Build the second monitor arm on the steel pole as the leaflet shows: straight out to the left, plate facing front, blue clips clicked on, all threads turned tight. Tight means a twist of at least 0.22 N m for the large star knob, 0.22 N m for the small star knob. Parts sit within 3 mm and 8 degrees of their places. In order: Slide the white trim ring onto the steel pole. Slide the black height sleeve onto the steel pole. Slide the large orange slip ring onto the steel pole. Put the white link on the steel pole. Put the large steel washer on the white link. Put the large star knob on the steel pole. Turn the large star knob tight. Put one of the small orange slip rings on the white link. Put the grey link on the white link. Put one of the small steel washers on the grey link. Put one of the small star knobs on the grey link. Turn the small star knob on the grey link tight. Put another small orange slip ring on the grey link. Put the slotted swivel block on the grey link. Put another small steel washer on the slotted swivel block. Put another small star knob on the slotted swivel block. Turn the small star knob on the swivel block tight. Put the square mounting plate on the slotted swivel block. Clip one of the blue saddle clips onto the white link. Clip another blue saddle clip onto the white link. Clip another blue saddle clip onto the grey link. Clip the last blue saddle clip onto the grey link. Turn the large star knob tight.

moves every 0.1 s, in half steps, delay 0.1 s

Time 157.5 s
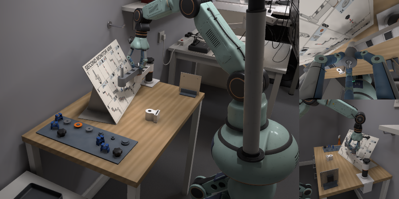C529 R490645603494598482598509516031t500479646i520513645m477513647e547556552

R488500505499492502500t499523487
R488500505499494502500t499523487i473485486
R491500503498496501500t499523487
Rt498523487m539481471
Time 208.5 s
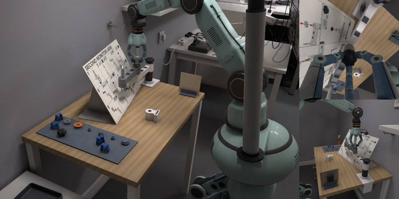C529 R489639603500600502587500450029t500477646i520512646m481511646e547550544

Rt500497500i502501500m498501500
Rt500497500i502502500m497501500
hold
hold
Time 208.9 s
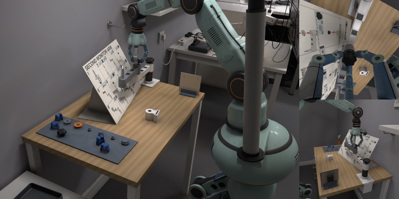C529 R489638603500600502581501442036t500474646i523513646m478513646e547550544

Rt500499500i501501500m497502500
R500500500500494500500t500498500i502501500
R501500498501456498500
R501500498501416498500
R500500500498398499500
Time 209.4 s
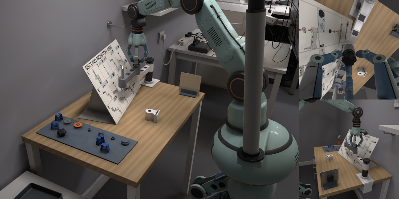C529 R489638603501600502589500454041t500471646i525514646m475514646e547550544

R499500502498396499500
R500500500499396498500
R500500500501394498500
R500500500500394500500
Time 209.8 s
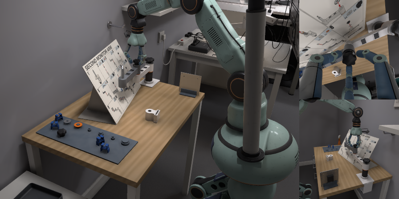C529 R489638603501600502596499529042t500471646i525514646m475515647e547550544

R500500500498396499500
R500500500499396498500
R500500500499394498500
R500500500498396499500
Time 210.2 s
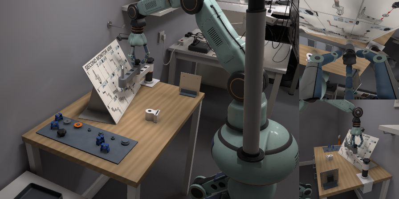C529 R489638603501600502546498589042t500471646i525514646m475515647e547550544

R500500500498394499500
R500500500501394498500
R500500500501394498500
R500500500499396498500
